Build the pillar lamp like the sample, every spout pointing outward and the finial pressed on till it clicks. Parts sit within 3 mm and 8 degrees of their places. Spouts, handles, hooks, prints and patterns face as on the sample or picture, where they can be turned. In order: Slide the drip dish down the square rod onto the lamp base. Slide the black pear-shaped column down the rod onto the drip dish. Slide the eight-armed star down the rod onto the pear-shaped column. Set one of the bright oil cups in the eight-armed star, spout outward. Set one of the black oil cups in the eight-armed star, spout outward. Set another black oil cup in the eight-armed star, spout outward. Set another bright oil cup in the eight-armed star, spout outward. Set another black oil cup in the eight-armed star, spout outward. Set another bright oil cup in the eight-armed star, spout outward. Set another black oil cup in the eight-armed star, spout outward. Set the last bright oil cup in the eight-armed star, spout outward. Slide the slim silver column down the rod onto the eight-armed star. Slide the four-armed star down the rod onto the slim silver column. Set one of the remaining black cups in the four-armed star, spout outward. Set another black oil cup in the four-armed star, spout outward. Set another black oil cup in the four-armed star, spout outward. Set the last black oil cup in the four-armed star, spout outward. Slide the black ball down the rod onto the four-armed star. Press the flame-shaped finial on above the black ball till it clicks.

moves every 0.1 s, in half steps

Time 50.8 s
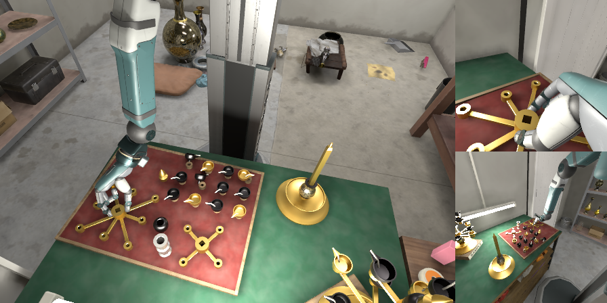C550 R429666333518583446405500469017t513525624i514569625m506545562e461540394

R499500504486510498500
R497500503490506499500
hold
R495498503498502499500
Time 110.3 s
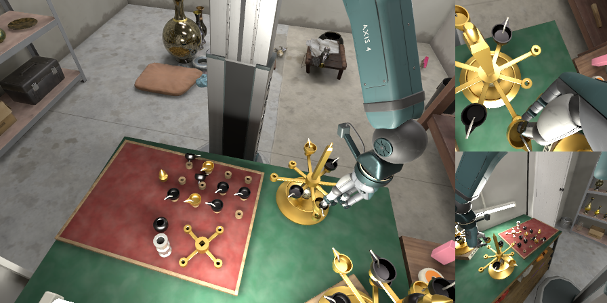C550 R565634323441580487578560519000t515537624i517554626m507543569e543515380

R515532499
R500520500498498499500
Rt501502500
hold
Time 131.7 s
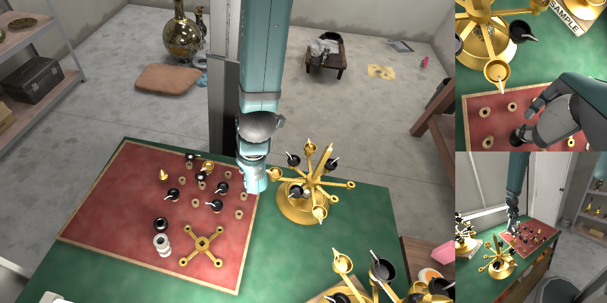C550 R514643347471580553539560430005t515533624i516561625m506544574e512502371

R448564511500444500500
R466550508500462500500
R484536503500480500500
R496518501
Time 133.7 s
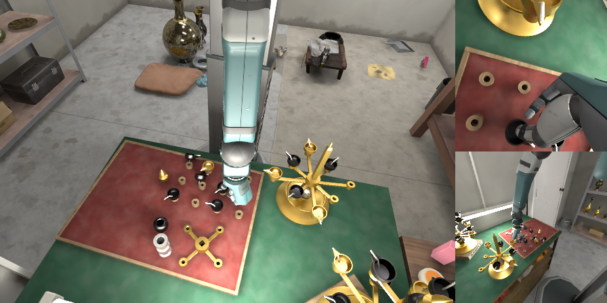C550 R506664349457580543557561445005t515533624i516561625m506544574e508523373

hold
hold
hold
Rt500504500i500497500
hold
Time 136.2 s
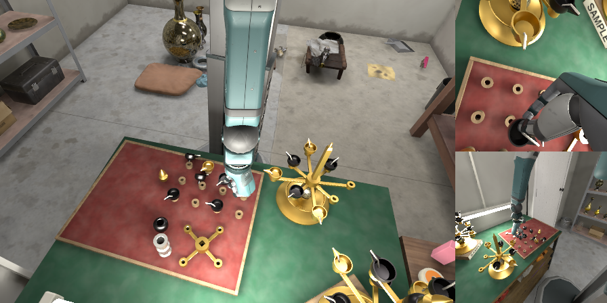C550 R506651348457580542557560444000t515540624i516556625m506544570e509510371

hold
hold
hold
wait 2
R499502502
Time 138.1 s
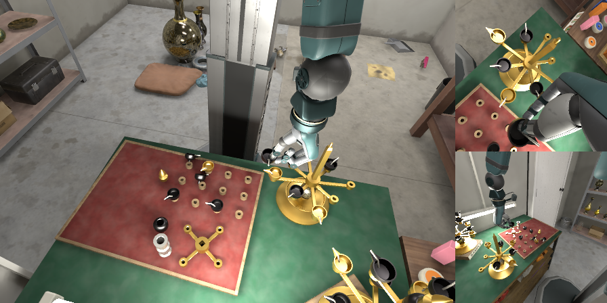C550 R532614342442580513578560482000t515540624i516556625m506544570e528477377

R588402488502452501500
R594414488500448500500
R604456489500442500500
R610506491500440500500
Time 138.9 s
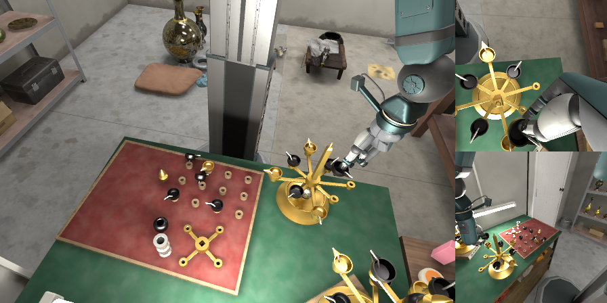C550 R572617337447580471569560539000t515540624i516556625m506544570e550486385

R544612499498476499500t502503499
R534600498498482499500
R517574499498490499500
R504550499
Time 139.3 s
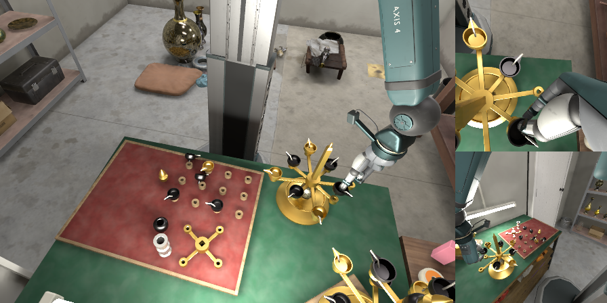C550 R578635336451580465565560547000t516540624i516556625m506544570e554508386

R500524500
hold
hold
hold
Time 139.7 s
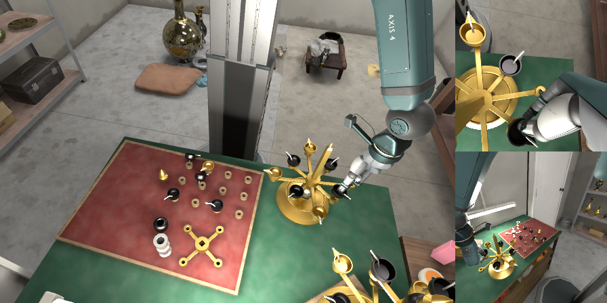C550 R578637336451580465565560546000t516540624i516556625m506544570e554511386

R497504501500494500500
R497510501500488500500
R499514502500488500500
R500514500
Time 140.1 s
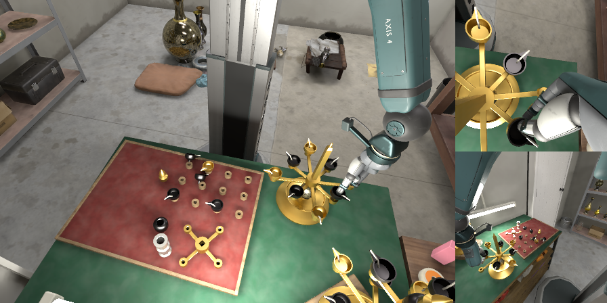C550 R578639337453580462562560550000t516540624i516556625m506544570e554513386

R499514497500500500500
R497512497500504500500
R496508499500504500500
hold
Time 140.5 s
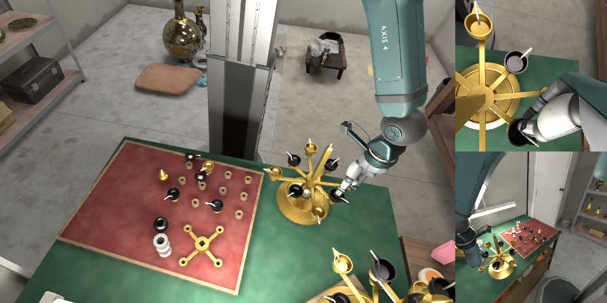C550 R578641336453580463563560549000t516540624i516556625m506544570e553516387

R500500500t500503499
hold
hold
R500500500500504500500
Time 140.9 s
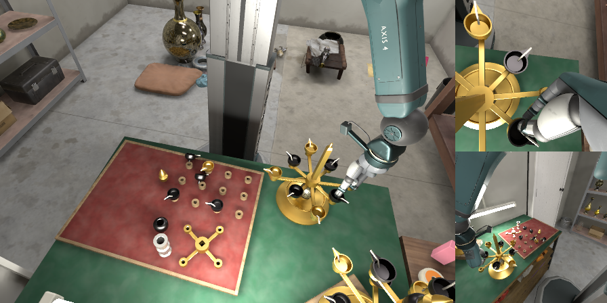C550 R578641336453580463563560549000t516540624i516556625m506544570e553516387

R500500500500506500500
R501500498500508500500
R501500498500508500500
hold
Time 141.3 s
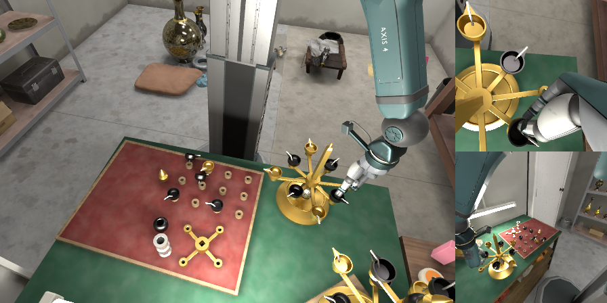C550 R578641336451580466565560546000t516540624i516556625m506544570e553517387

hold
Rt500502499
Rt500501500i500499500
Rt500499500i500501500
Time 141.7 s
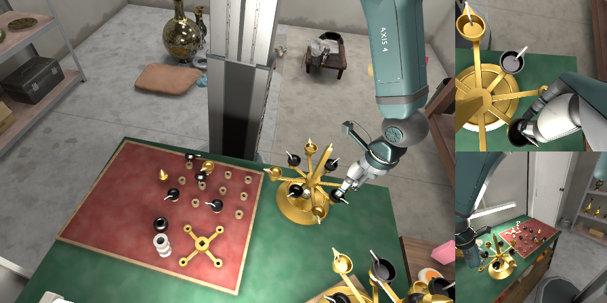C550 R578641336451580466565560546000t516539624i516556625m506544570e553517387

Rt500497500i499503500
Rt500495500i499505500
Rt500496500
Rt500496500i500502500m500500501
Ri500501500m500500502
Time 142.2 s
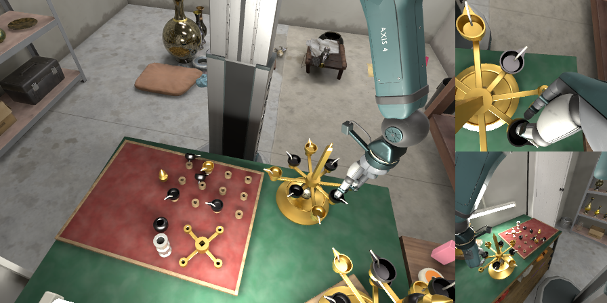C550 R578641336451580466565560546003t515534624i515560625m506544570e553517387

R500496500
R500484500m500500502
R498468499m500500502
R496446501500502500500m500500502
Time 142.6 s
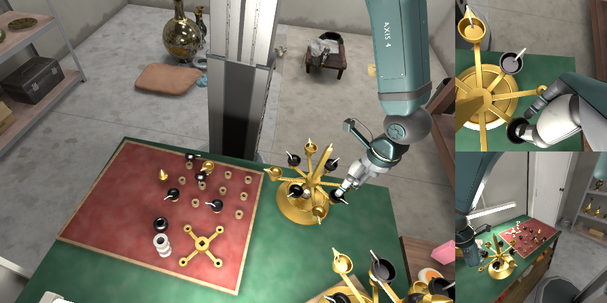C550 R578639336451580466565560546004t515533624i516561625m506544572e553513386

R489428503500504500500m500500502
R477404505500508500500
R464388507500514500500
R455378509500516500500
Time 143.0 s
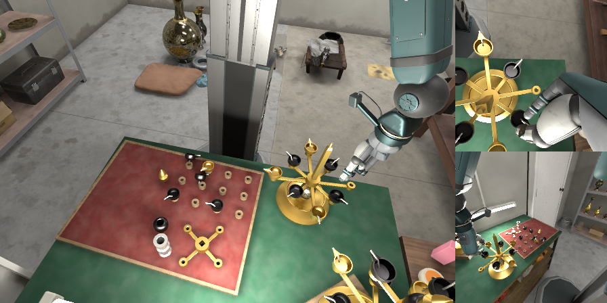C550 R574620337449580468568560542004t515533624i516561625m506544574e552492385

R447378508502518501500
R435390513502524501500
R417408518502532501500
R397446526502540501500
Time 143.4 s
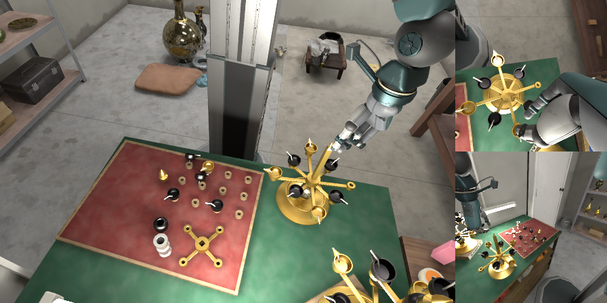C550 R563600339446580474573560532004t515533624i516561625m506544574e543468387

R385488533502546501500
R387534533502546501500
R395564532502544501500
R403582534502542501500
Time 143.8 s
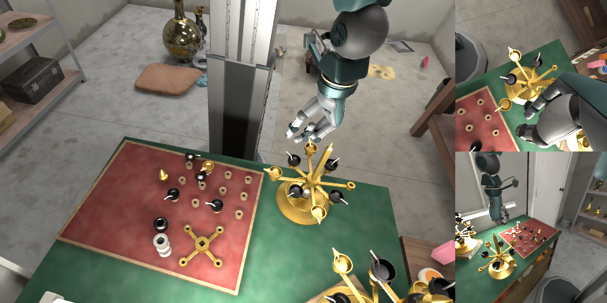C550 R538602347440580495580560506004t515533624i516561625m506544574e532465383

R409588534500542500500
R411590535500540500500
R413592535500540500500
R415594536500540500500
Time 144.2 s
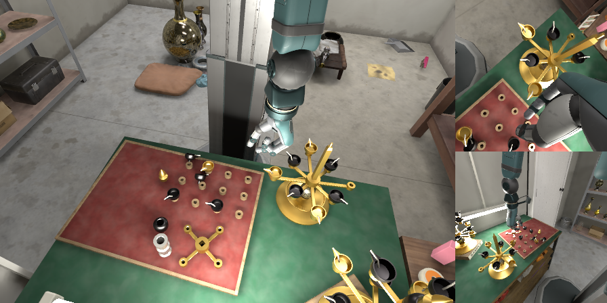C550 R519620355441580513578560483004t515533624i516561625m506544574e522477375

R417594537498542499500
R421596538498542499500
R423598538498540499500
R432592535500536500500
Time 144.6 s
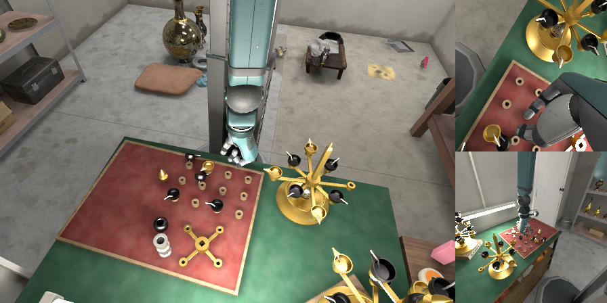C550 R503640363448580530570560461004t515533624i516561625m506544574e508494371

R442580530500532500500
R462560519500522500500
R480540510498512499500
R494520505
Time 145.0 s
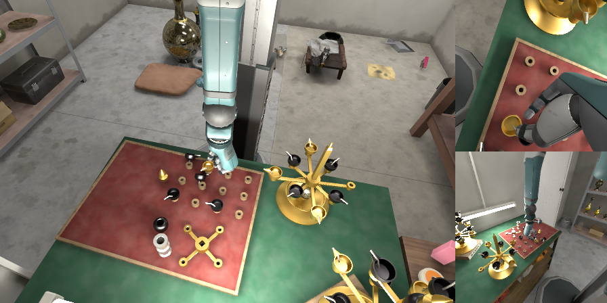C550 R495653367453580538562560450004t515533624i516561625m506544574e500507371

hold
R500500500
hold
R500502500
R500514500
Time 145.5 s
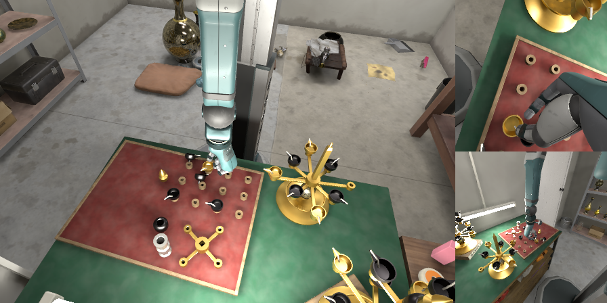C550 R494654368453580538562560449004t515533624i516561625m506544574e499508371

R500526500
R497536501
R497538503
R496534505
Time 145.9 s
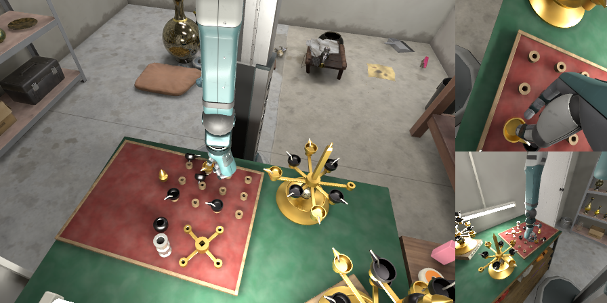C550 R494661368453580538562560449004t515533624i516561625m506544574e499514372

R497528503
R497516501
hold
R500500500
hold
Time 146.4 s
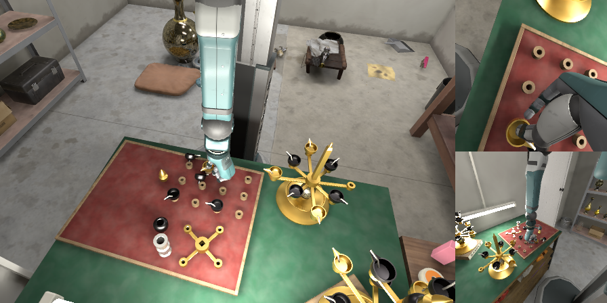C550 R494665368453580538562560449004t515533624i516561625m506544574e499518372

Rt500505500i501495500
hold
Ri501495500
Rt500504500i500495500
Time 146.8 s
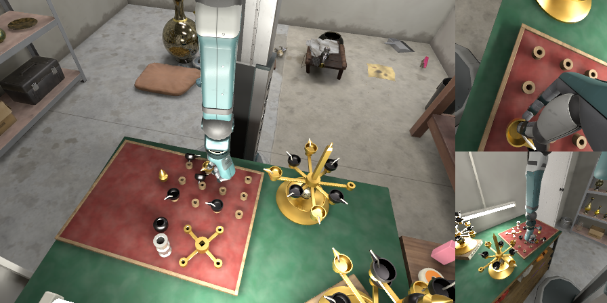C550 R494665368453580538562560449000t515537624i517556626m506544574e499518372

Rt500504500i500495500
Rt500500499i500498499
Rt500502499i501497498m500500498
Rm500500497
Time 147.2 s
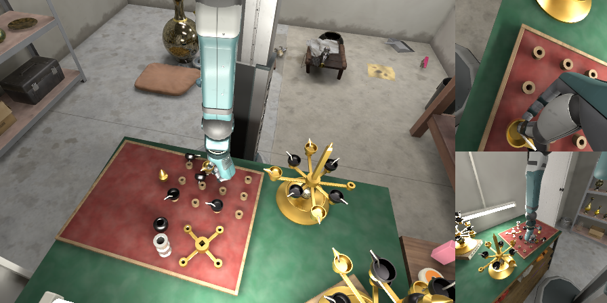C550 R494665368453580538562560449000t515538624i517555625m506544573e499518372

Rt500505499i500496499m500500497
Rm500500497
R500498500
R501490498i501495499
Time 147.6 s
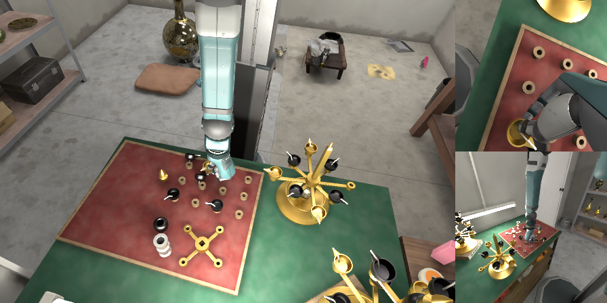C550 R494664368453580538562560449000t515539624i516555626m506544570e499518372

R503476499t500503499m500500499
R503456497
R503442497
R503444497
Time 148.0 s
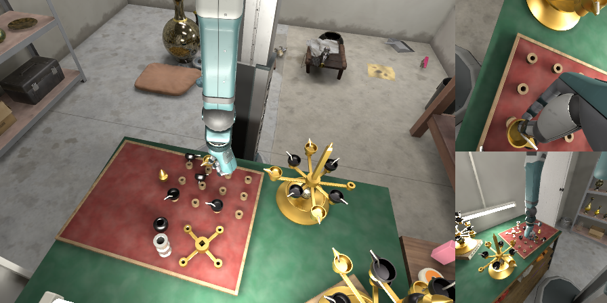C550 R494655368453580538562560449000t515539624i516554626m506544569e499510371

R503456499
R500476500
hold
hold
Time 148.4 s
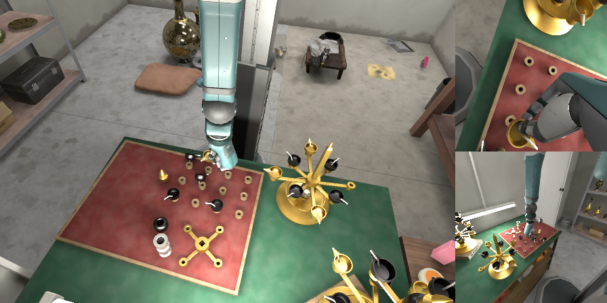C550 R495651368453580538562560449000t515539624i516554626m506544569e500504371

hold
R507488498500494500500
R518472495500486500500
R539450489500472500500
R557434485500456500500
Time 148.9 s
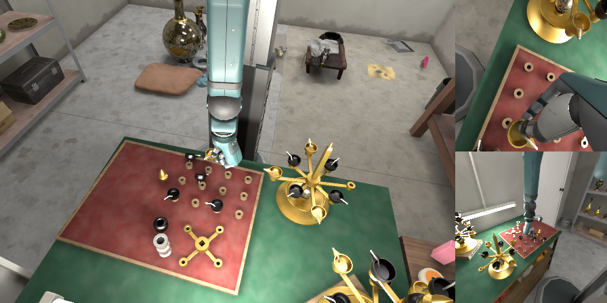C550 R498646366450580533566560455000t515539624i516554626m506544569e503499370

R576420480502442501500
R588412480502434501500
R593410479500432500500
R594410482500432500500
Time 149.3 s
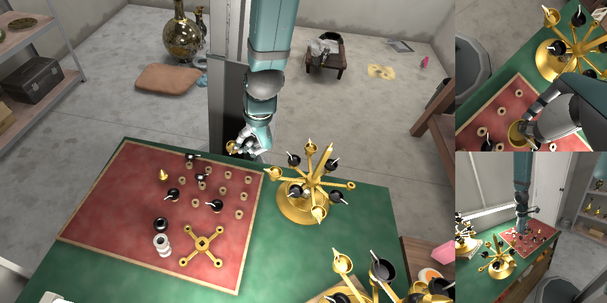C550 R512631362441580512578560484000t515539624i516554626m506544569e520483374

R594412482502432501500
R596414482502430501500
R596416482500432500500
R595418484500434500500
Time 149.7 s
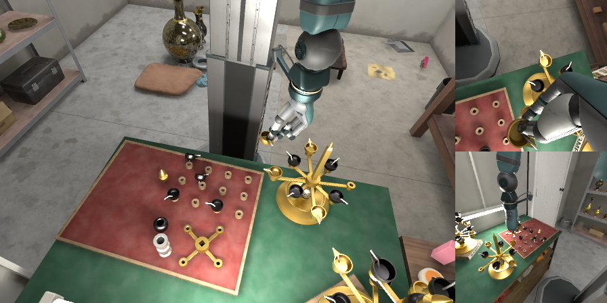C550 R535611357444580479575560527000t515539624i516554626m506544569e534468382

R597418485500434500500
R600422484500434500500
R604434485502432501500
R605454485502432501500
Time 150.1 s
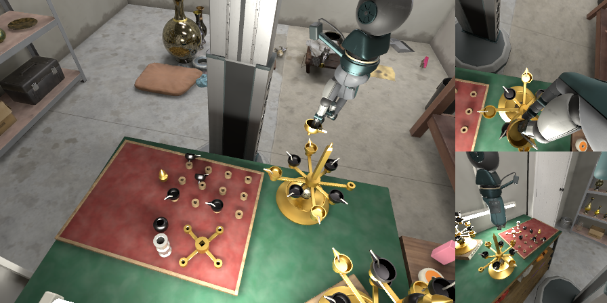C550 R556595353459580456554560559000t515539624i516554626m506544569e543458392

R603502487500436500500
R594552488500442500500
R578592491500452500500
R563612493498462499500t501503499
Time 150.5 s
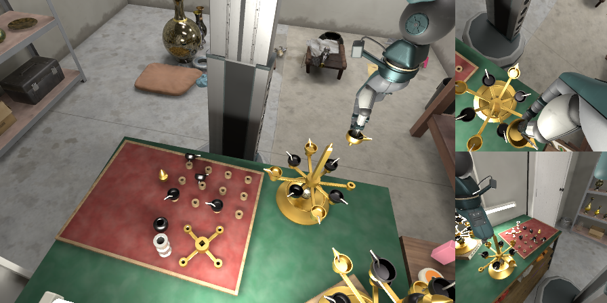C550 R576602350480580443525560576000t515539624i516554626m506544569e554468394

R552620496498468499500
R545620498498472499500
R536612499498478499500
R530598499498482499500
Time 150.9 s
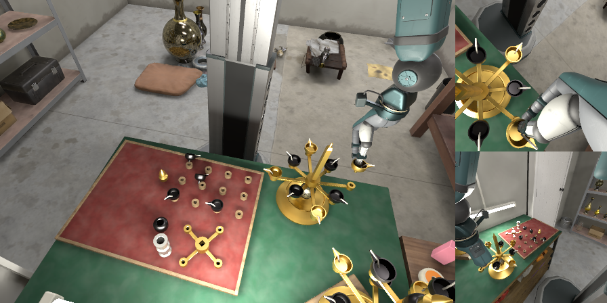C550 R587626349492580441509560580000t515539624i516554626m506544569e561492392

R515572499
R504548499
R498522499
R497508501
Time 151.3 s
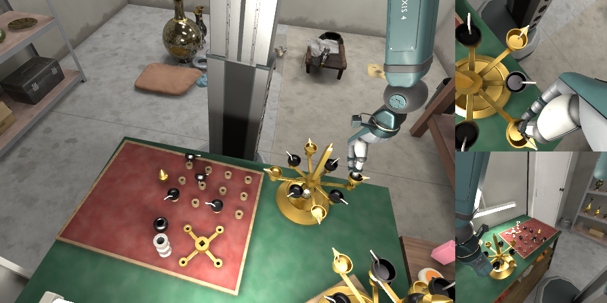C550 R589637349495580440506560580000t515539624i516554626m506544569e562503392

hold
R500500500500500500500
hold
hold
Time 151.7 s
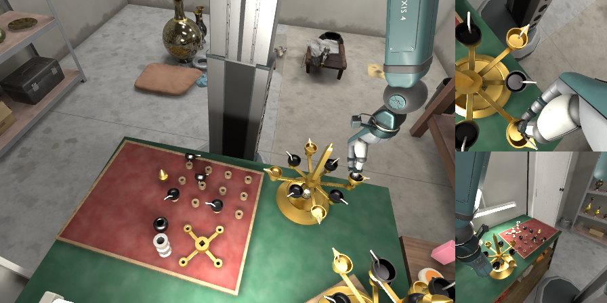C550 R589637349495580440506560580000t515539624i516554626m506544569e562503392

R499504504500496500500
R498510506500492500500
R499514504500492500500
R499514502
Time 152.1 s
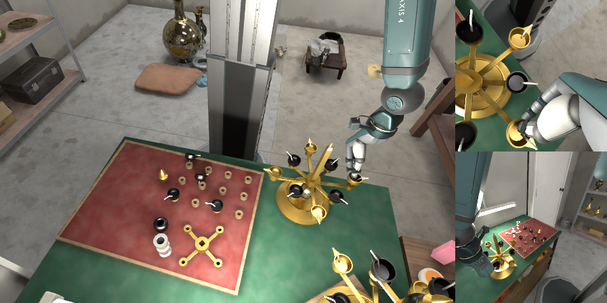C550 R589639349498580440503560580000t515539624i516554626m506544569e562504392

R500514500
R500512500
R500508500
hold
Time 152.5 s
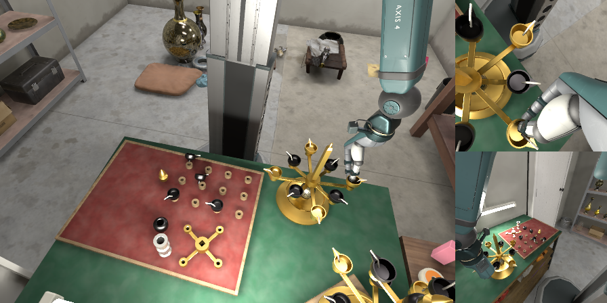C550 R589641349498580440503560580000t515539624i517554626m506544569e562507392

hold
hold
Rt500502500i500498500
Rt500501500i500499500
Rt500498500i500502500
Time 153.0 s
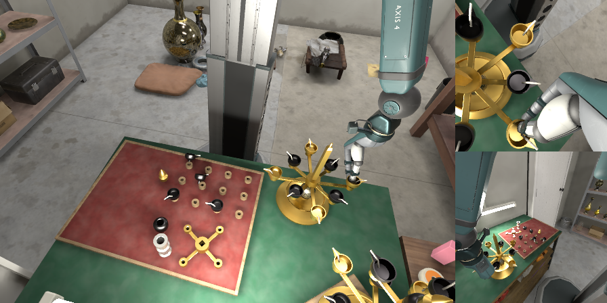C550 R589641349498580440503560580000t515538625i516555626m506544569e562507392

Rt500496499i500504499
Rt500494499i498513500m500500501
Rt500494500i499509499m500500503
Rt500496500i499505499m500500502
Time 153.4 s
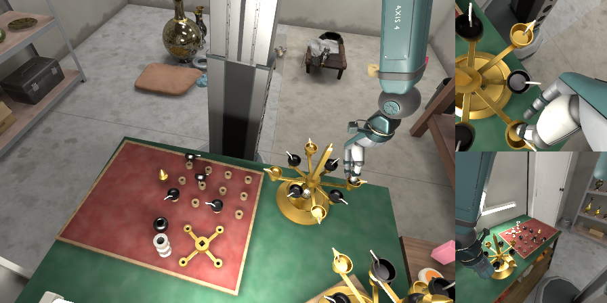C550 R589641349498580440503560580006t515532624i515562626m507544570e562507392

Rt500500501i500499500m500500502
R500496500m500500502
R500488500t500502500i500499500
R500478500m500500502
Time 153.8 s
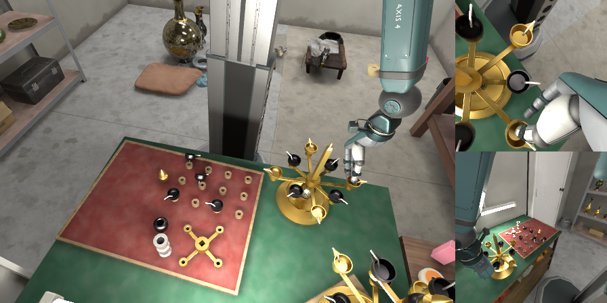C550 R589640349498580440503560580006t515532625i515562626m507544573e562506392

R500468500
R500466500
R499472502
R497482501
